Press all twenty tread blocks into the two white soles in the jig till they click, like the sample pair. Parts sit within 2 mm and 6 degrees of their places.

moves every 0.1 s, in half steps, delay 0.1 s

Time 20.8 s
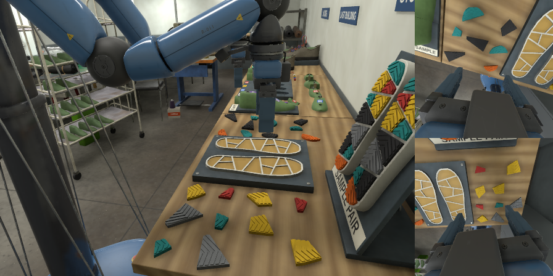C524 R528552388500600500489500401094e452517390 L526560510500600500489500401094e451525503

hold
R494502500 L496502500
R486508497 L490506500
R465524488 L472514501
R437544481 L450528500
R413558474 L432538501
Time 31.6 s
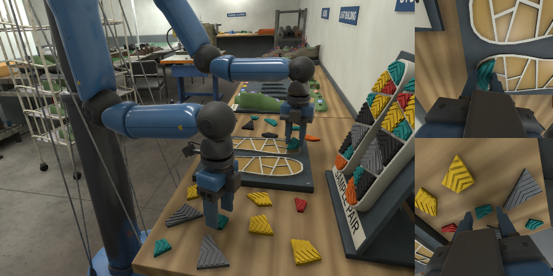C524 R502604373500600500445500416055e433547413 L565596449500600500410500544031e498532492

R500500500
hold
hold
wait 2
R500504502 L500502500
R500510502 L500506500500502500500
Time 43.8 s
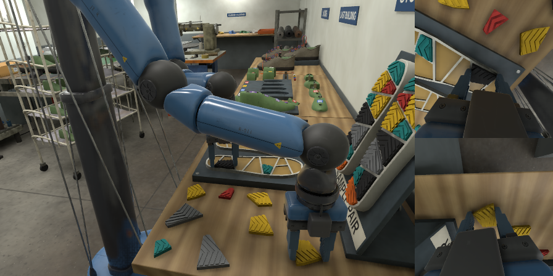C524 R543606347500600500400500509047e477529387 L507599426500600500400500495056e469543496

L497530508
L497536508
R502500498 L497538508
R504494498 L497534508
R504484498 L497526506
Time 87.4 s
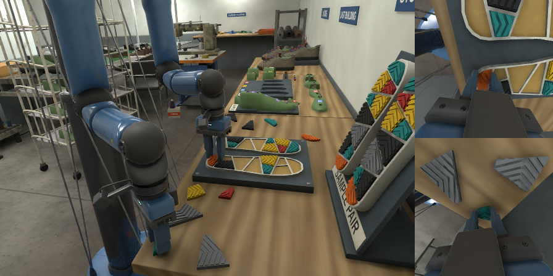C524 R470605357500600500556500417030e424547421 L501600438501600498588498452029e462546509

R504468498 L500508504
R502468500 L500502502504500502510
R500478500 L500498500504500502507
R500488500
hold
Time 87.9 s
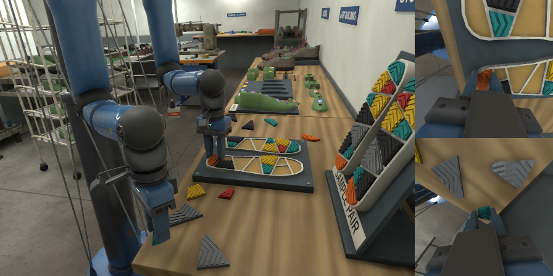C524 R471598357500600500556500417030e425547421 L501600438501600499588499452029e462547508

hold
hold
hold
hold
hold
R503494510 L502492502
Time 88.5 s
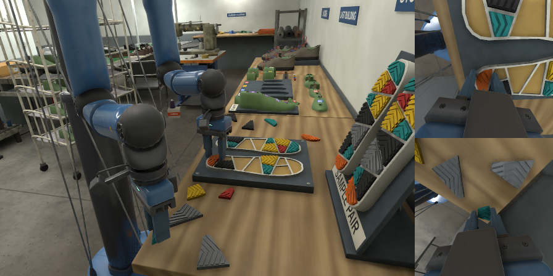C524 R471597356499600500556501417030e425547421 L501600438500600500588500452036e462546508

R510486521500504500500 L506484503500504500508
R525484550500512500500 L529482513500518500500
R538486579500516500500 L557482529500536500500
R547490596500520498500 L589490544500556500500
R552496607500522498500 L614498553500572500500
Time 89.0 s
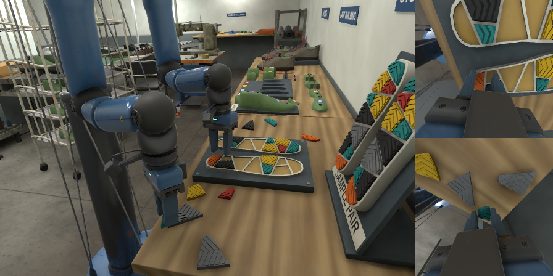C524 R477594370499600499548500412030e418546424 L510596443500600500576500436044e465546507

R553500609502522500500 L624500558500578500500
R552502607502524500500 L628500560500580500500
R555502609502524498500 L628500560500580498500
R555500609502522498500 L628500560502580498500
R553500609502522500500 L628500560502580498500
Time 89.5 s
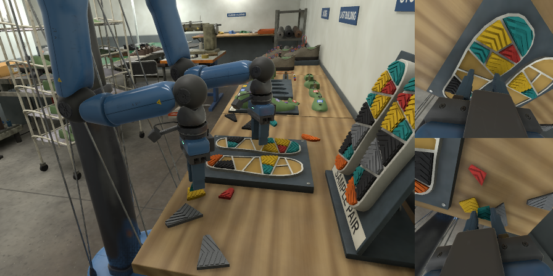C524 R492594400500600499527499404030e415546417 L545596459499600499512499401044e481542503

R553500609502524500500 L628500560500580498500
R552500605502522500500 L622502559500578498500
R548502598504520500500 L614506553502572498500
R540504583504518498500 L597514545502560498500
R532504565502514498500 L575520533500548500500
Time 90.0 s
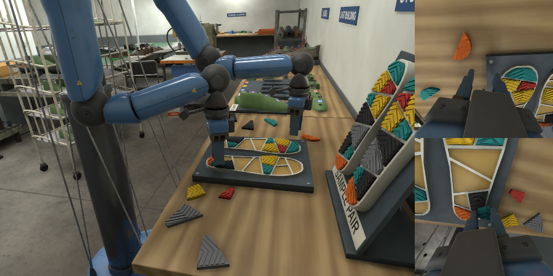C524 R505594428500600500507500400030e428547415 L578597475500600500444500417044e505531502

R522504544502510500500 L550524521500534498500
R513506527502506500500 L531522513502520498500
R505506514500502500500 L515518507502510498500
L504512502
R500500500 L500510500
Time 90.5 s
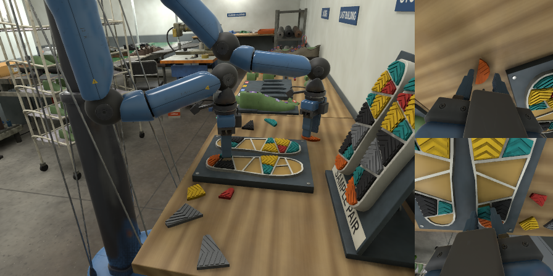C524 R510596437500600500501500400031e433547416 L589603480500600500426500433044e515524502

R500500500
hold
hold
hold
R500502500 L500504500
R500506500 L500508500
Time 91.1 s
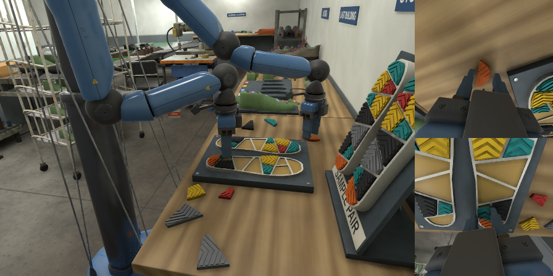C524 R510596437500600500501500400031e433547416 L589604480500600500426500433044e515523502

R500506498 L500508500
R500506498500502500500 L500508500500502500478
R500508500
R500506500500500500510
R500504500500500500507 L498500500
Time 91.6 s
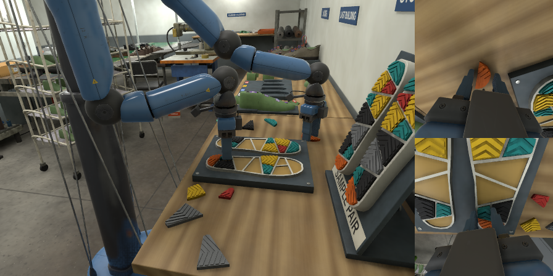C524 R510598437500600500500500400031e433547416 L589606480500600500426500433039e516522501

hold
R500502500
hold
L500500500500498500493
R500500500 L500500500500498500504
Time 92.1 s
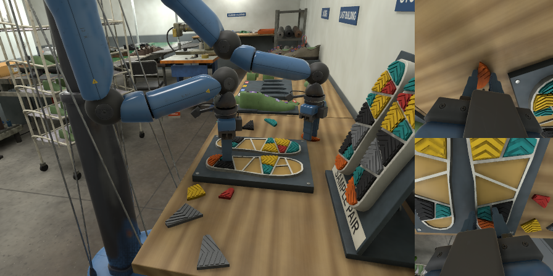C524 R510598437500600500500500400038e433547416 L589606480500600500426500433028e516523501

R500494500
R500488500500500500475 L500498500
L500492500
L500486500
L500482500
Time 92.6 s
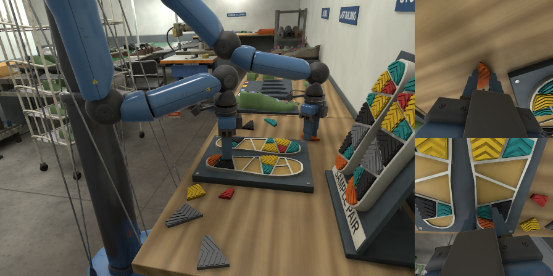C524 R510597437500600500500500400030e433547416 L589605480500600500426500433028e515523502

L498478500
L498476500
R498502500 L498478500
R498504500 L500482500
R500508500 L500486500
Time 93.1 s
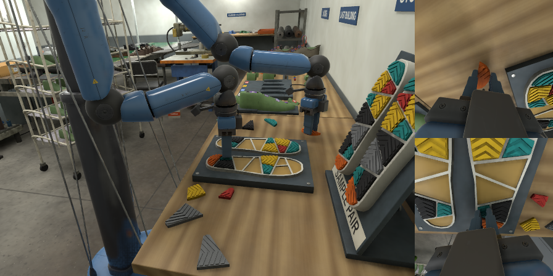C524 R510597437500600500500500400013e433547416 L588599480500600500426501433028e513525502

R498516498 L500490500
R496524496
R494532497
R493536495 L504500498
R493538495
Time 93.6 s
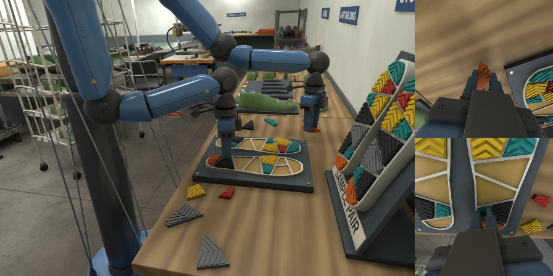C524 R510598437501600500500500400013e433547416 L588597480500600500426501433028e513525502

hold
R496528496
R498518496
R498504498
R500492500
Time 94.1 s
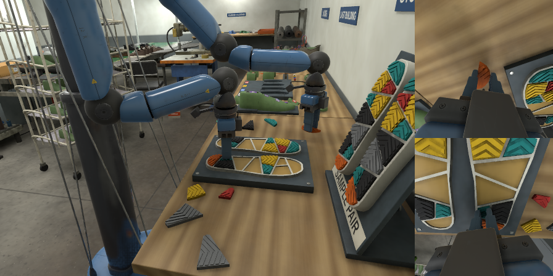C524 R510598437500600500500500400013e433547416 L588597480500600500426501433028e513525502

R500490500
hold
R498496500
hold
hold
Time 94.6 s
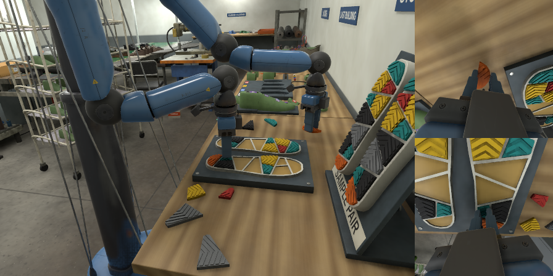C524 R510597437500600500500500400013e433547416 L589597479500600500426500433028e513525502

hold
R497498492500502500500 L490494499500504500500
R490494483500506500540 L472486497500508500500
R476494458500516500540 L437484490500516500500
R461494433500526500540 L406484483500524500500
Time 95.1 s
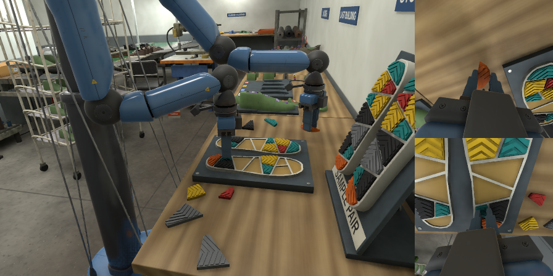C524 R509596435500600500498500400013e432547416 L586596479500600500424500435028e510528503

R454496418500532500540 L381490477500530502500
R451498410500534500540 L371498476500532502500
R451500408500536500540 L367502477500534502500
R451502408498536500540 L367502477500534502500
R453502406498536500538 L369502476500534502500
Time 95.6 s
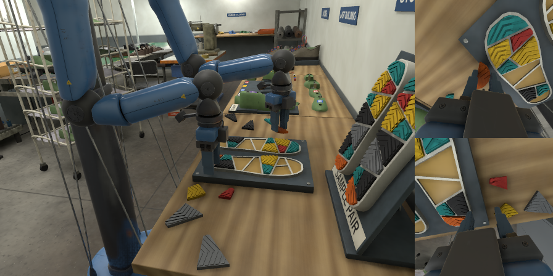C524 R497595412500600501468501405056e418547415 L555594473501600500409501458028e482542507

R453500408498536500500 L371502476500534502500
R453502412498534500500 L375502478500532502500
R456506416498532500500 L383502479498530502500
R463516429498528500500 L400506483498526502500
R473524444498522500500 L422508485500520500500
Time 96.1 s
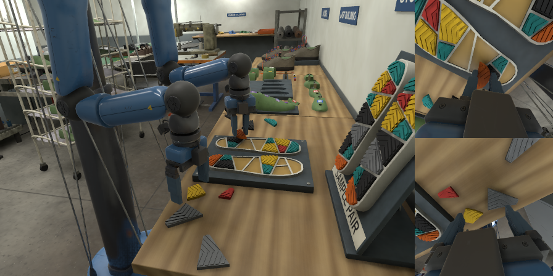C524 R483597386500600501437501423094e413545424 L518594467500600500400500490028e456547519

R482526462498514500500 L447508489500514500500
R490524475498508502500 L467508493500510502500
R497520486498504502500 L486506497
R499514494 L494504499
R500508500
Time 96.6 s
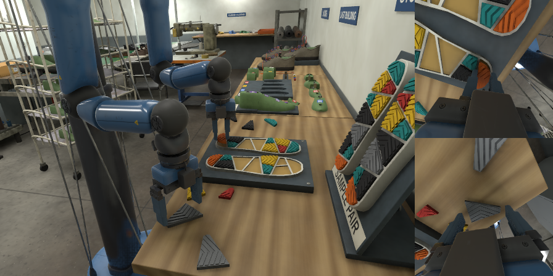C524 R479603378500600500429500429094e415546425 L507596465500600501400500500029e453547522

hold
hold
R500500500
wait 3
R500504500 L500502500
R500510502 L502506500
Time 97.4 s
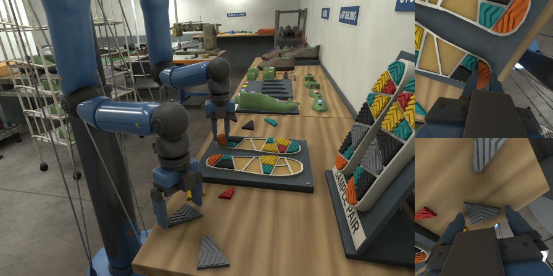C524 R479604378500600500429500429094e415546425 L507596465500600501400500500029e453547523

R500510502 L502508500500502500500
R498510500500500500473 L500508500
L500506500
L500506500500500500510
L500504500500500500507
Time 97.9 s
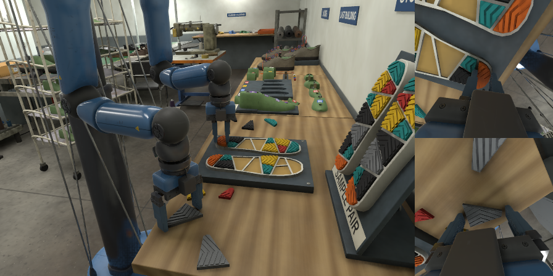C524 R479606378500600500429500429087e415546425 L507598465500600501400500501029e453547523

L500502500
L500502500
hold
hold
hold
L500496500
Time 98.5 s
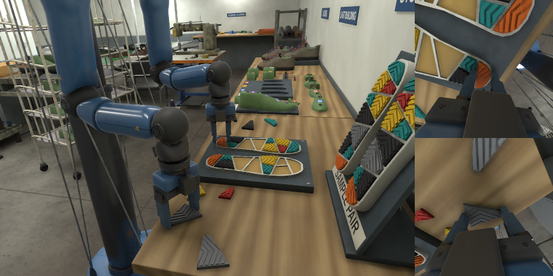C524 R479606378500600500429500429076e415546425 L507598465500600500400500501036e453547523

R500496498 L500490500500500500477
R500492498 L500490500
R500488500
R500482502
R498478502
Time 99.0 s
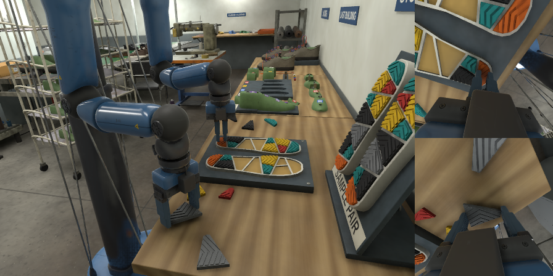C524 R479604378500600500429500429076e415546425 L507597465500600500400500501013e453547523

R498476500
R500478500 L498502500
R502482500 L498504500
R500486500 L500508500
R500490500 L500516502
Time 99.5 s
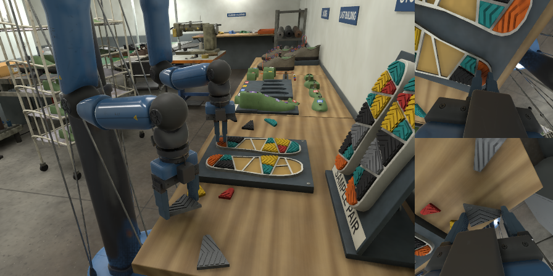C524 R479599378500600500429500429076e415546425 L507598465500600500400500501013e453547523

L499522506
R500498500 L499530508
L497536508
L497538508
L497536508
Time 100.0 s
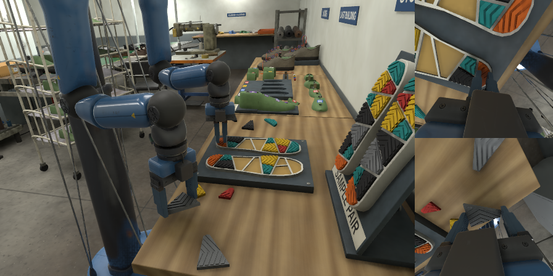C524 R478598378500600500429500429076e415545425 L507598465501600500400501501013e453547523

L499528506
L498518504
L498504502
L500492502
L500490500
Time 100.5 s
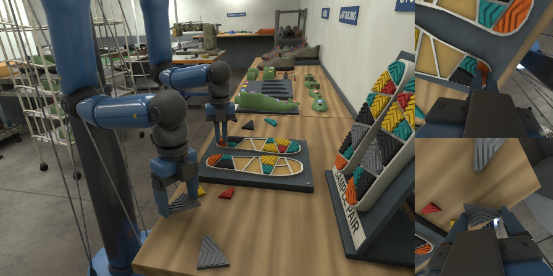C524 R479598378500600500429500429076e415546425 L507598465500600500400500501013e453547523

hold
L498496500
hold
R502500500 L502500502
R507494505500498500500 L509498507500498500500
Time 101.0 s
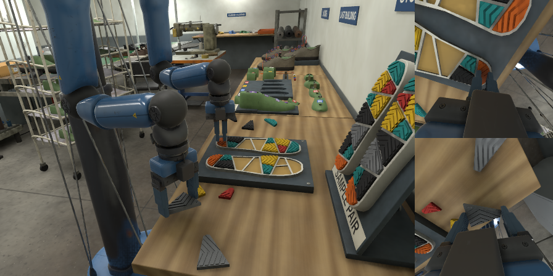C524 R479598378500600500429500429076e415546425 L507597465500600500400500501013e453547523

R514488517500494500500 L518494518500496500533
R530484537500488500500 L540494542500494500500
R546484558500480500500 L565494568500490500500
R557490571502474500500 L580496585500488500500
R564498576502472500500 L589500594500486500500
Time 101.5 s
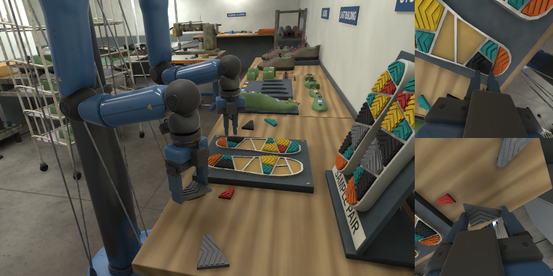C524 R489594390499600500440499420076e416546420 L520595479499600500400499493033e453547521

R568500580502472498500 L592500596500484498500
R568500580502472498500 L592500596502484498500
R566500580502472500500 L594500596502486500500
R564500580502472500500 L592500596502486500500
R562500576500474500500 L587502592502486498500
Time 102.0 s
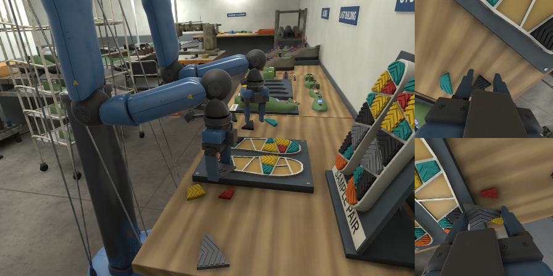C524 R507594412500600500464500407076e428547415 L545596505499600500402499479046e467547518

R559502571500476500500 L582506585502488498500
R550504560502478500500 L569514572502490500500
R539506547502482500500 L556522557502490500500
R525506532502488498500 L538524539
R516504519502494498500 L522522522500496498500
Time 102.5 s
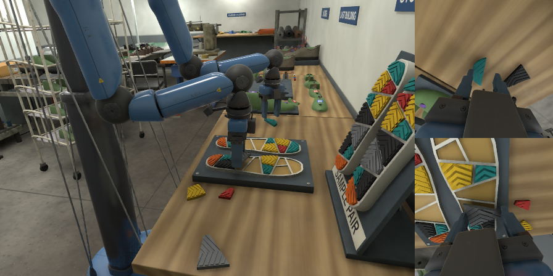C524 R519596427500600500482500402076e441547416 L563600523499600500405499470046e483543520

R507504507500498500500 L509518511
R500504502 L502512504
L500506500
L500504500
hold
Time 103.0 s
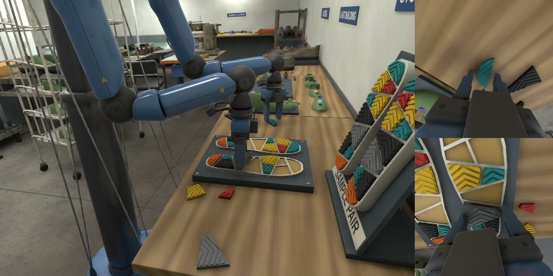C524 R520596428500600500483500402079e442546417 L564604525500600500405500469046e484543521

L500500500
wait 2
R500502500 L498504500
R500506502 L498510500
R500508502 L498510500
R500506500 L500508500500500500474
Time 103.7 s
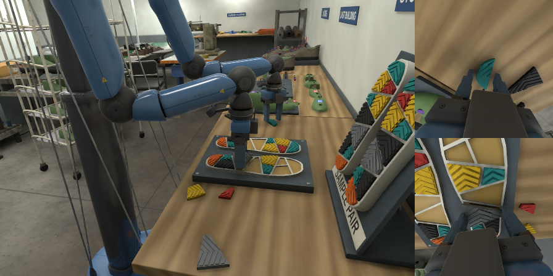C524 R520597428500600500483500402080e442546417 L564605525500600500405500469046e484543521

R500506500 L500506500
R500508500 L502502500
R500506500
R500506500
R498514498
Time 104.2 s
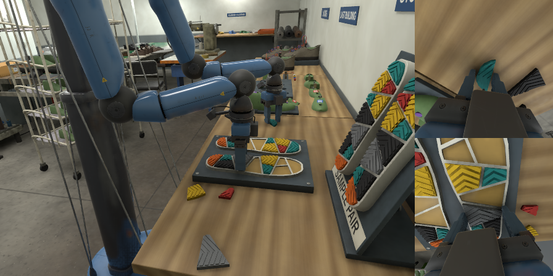C524 R520599428500600500483500402080e442546417 L564606525500600500405500469032e484543521

R496522496
R493532495
R491538495 L502500500
R491538495 L504498498
R493536495 L504494498
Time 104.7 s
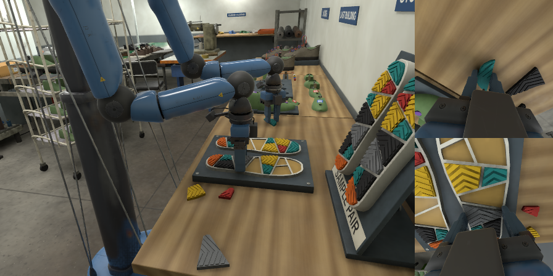C524 R520600428502600500483500402079e441546417 L563606525500600500405500469030e484543521

R494528497 L504484498
R496516496 L506474497
R498508498 L504468498
R500500500500498504510 L502468498
R500498500500498502507 L500478500
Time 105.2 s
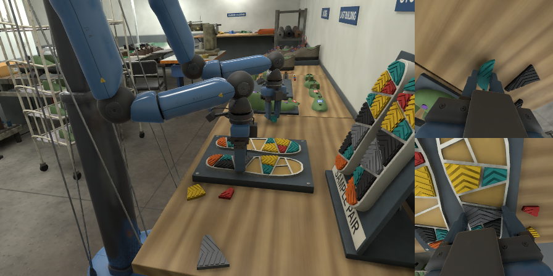C524 R520600428501600500483500402079e441547417 L564601525500600500405500469030e484543521

R500496500500500502500 L500490500
L500496500
hold
L500500500
hold
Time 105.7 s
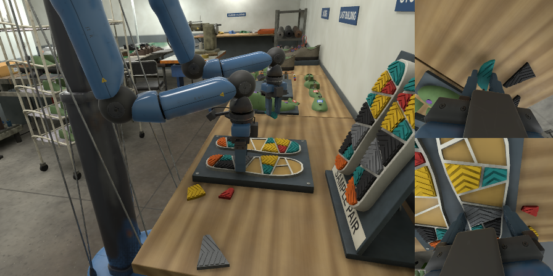C524 R520599428500600500483500401086e441546417 L564598525500600500405500469030e484543521

hold
hold
R496492498500498500500 L499492490
R489484495500494500475 L497486472500502500500
R478482484500488500500 L496484436500506500500
R467484475500480500500 L494484400500510500500
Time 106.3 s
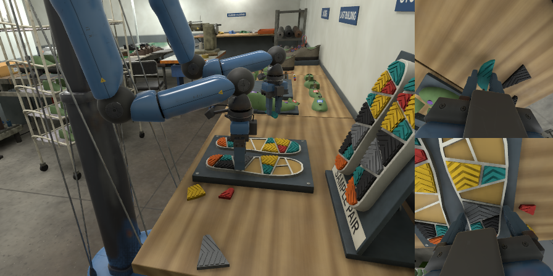C524 R518597427500600500488500401086e439547416 L564595518500600500404500471030e484543519

R461490470500476500500 L492490376500512500500
R457498468500474500500 L493496364500514500500
R457502466500474500500 L493500362498514500500
R459500468498474500500 L493500362498512500500
R459500470498472500500 L493500362498512500500
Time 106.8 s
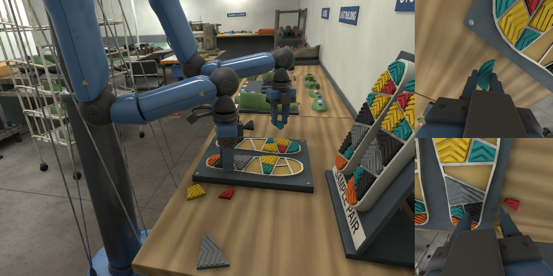C524 R506595418500600500513500401061e427547415 L562594481500600501401500483030e487541508

R457500468500472500500 L493500362498514500500
R457500468500474500500 L493500362498514500500
R457500468500474502500 L493500362500514500500
R459504468500474502500 L493500368500512500500
R463508471498476500500 L494500378498510500500
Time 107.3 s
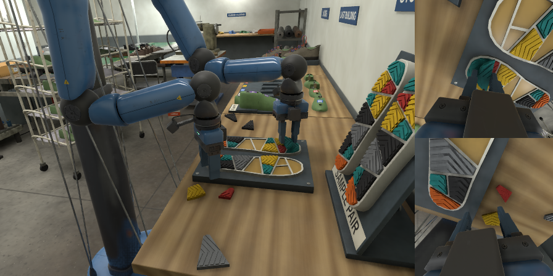C524 R495596409500600501538501408061e416546416 L559594443500600501400500496030e495533490

R470514477498480500500 L494502398498510500500
R474522482500486500500 L496504420498508500500
R481526488500490500500 L499506446498506498500
R489524493500494500500 L499504466
R496518496500496500500 L500504484
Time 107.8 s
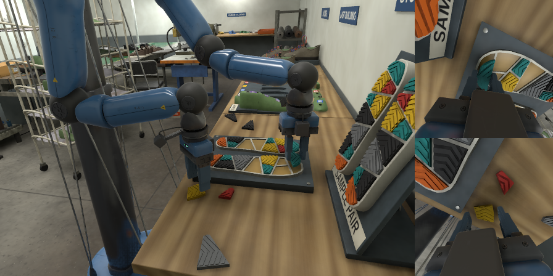C524 R489601404500600500550500413061e410545418 L558596424500600500400500503030e501524478

R498514498 L502504496
R500508500
R500504500
hold
hold
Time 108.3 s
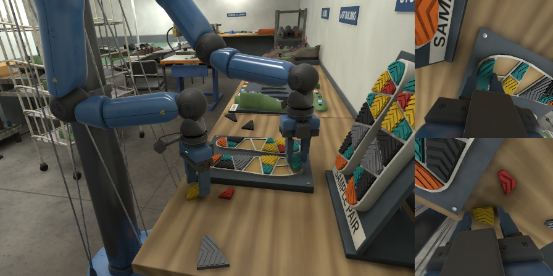C524 R488604404500600500551500414061e410545418 L559596422500600500400500503031e501522476

hold
R500504500 L500502500
R498510500 L500506500
R498510500 L500506500500502500500
R500508500500500500473 L500506500
R500504500 L500508500
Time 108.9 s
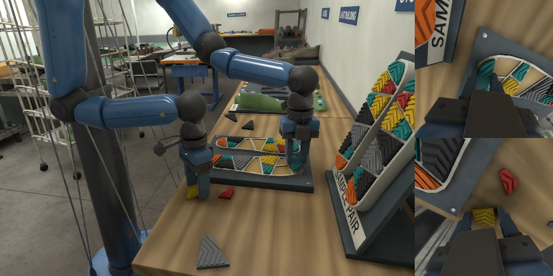C524 R488606404500600500551501414061e410545418 L559598422500600500400500503031e502522476

R498502502 L498508500
R498500502 L498506500
L500508500
L498518504
L497526506
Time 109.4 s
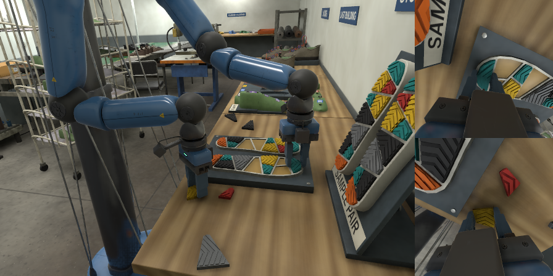C524 R488606404500600500551500414044e410545418 L558600422500600500400500503031e502521475

L495538509
L493546511
R506498497 L491548511
R508494497 L491544511
R508484497 L493534509
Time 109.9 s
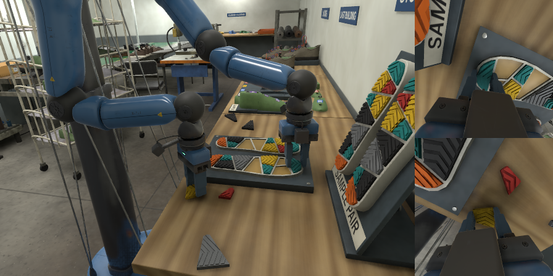C524 R487605405500600500551500414044e410545418 L559600422501600499400501503032e503521475

R506474499 L494520505
R504470500 L496510502
R502470500 L498500502502500504510
R500478498 L498498502502500504507
R500490498 L498496500
